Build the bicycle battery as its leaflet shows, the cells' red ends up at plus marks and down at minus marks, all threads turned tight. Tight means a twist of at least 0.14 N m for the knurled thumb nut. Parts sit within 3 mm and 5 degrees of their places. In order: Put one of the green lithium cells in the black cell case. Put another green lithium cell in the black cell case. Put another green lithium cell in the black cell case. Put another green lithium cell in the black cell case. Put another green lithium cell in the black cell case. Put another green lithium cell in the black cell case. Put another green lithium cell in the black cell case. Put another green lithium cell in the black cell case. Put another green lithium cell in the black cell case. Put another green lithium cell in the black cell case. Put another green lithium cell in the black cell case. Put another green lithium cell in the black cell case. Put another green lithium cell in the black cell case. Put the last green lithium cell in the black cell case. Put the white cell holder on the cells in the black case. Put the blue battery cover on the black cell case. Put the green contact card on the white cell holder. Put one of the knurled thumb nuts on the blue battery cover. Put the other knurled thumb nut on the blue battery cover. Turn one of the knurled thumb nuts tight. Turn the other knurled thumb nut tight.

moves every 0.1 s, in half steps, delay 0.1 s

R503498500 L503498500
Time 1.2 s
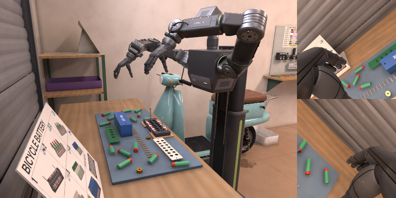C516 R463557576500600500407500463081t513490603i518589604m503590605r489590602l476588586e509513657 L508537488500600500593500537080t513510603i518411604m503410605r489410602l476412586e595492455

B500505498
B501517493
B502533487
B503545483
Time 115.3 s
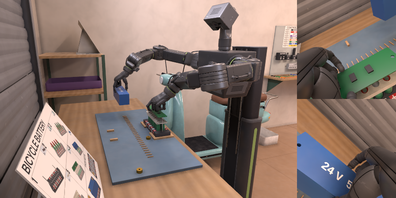C516 R458576563500600500405500470035t513506605i513570605m505538553r491536547l482535542e520524634 L509592513490595530595501530025t513486591i513434592m505463553r491464547l482465543e556535435

L503510497
L503508497
hold
L503500500
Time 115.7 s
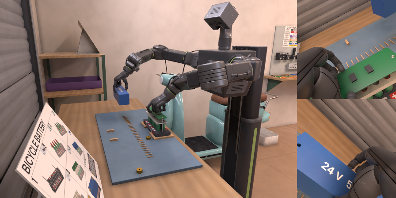C516 R458576562500600500405500470035t513506605i513570605m505538553r491536547l482535542e520524634 L509594512490595530595501531025t513486591i513434592m505463553r491464547l482465543e556534435

hold
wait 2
L502506499
L502512499
L503518497
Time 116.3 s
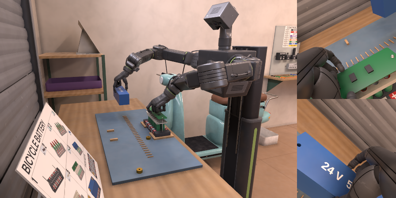C516 R458576563500600500405500470035t513506605i513570605m505538553r491536547l482535542e520524634 L509595513490595530595501530025t513486591i513434592m505463553r491464547l482465543e556535436

L504520499499502498500t501497500i500504499
L504518499t500499500i500502500
L503512500t500501500i500499500
L503506500t499501500i500498500
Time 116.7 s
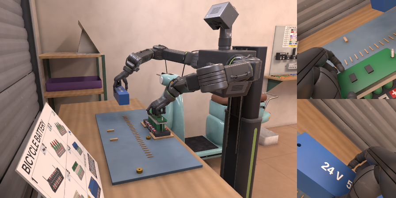C516 R458576563500600500405500470035t513506605i513570605m505538553r491536547l482535542e520524634 L509598512491595530595500530025t513487591i513434592m505463553r491464547l482465543e556537436

Lt499502500i500497500
Lt500505503i500494504m500501503r500501502l500500501
R505496496 Lt500506503i499495503m500500505r500501505l500501503
R518486485 L502494499m500500506l501503504
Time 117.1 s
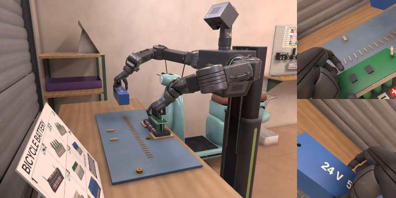C516 R458576563500600500405500470035t513506605i513570605m505538553r491536547l482535542e520524634 L509599513491595530596500530031t512490592i513429594m505463554r491465548l481465543e555538436

R535476468 L502488496t500503501m500500505l501501504
R560472441 L498474479497504500500m500500504r500500502l500500503
R581476419 L494464455494510500500t500499499i500503497m500500503r500501504l500500503
R595484404e473474447 L486466418492516499500t501492497i501509497m500500502
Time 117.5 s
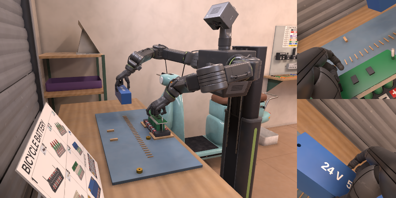C516 R465572556500600500405500470035t512506605i513570605m505538553r491536547l482535542e519522631 L508596511491595529596500528036t512494594i512427595m505463561r491466553l482467548e558535433

R599490398e470468434 L481476388490520498500t501493498i501501500e578462437
R601496396e471450420 L476490366489520496500t500497499i500502499m500500499r500500499l501500500e586468438
R602498398e475434406 L473496360487520498500t500502499i501503499m500500501r500499500e583474446
R601502399e481424391 L473502360487520498500t500497499i500503499m500500501e577484458
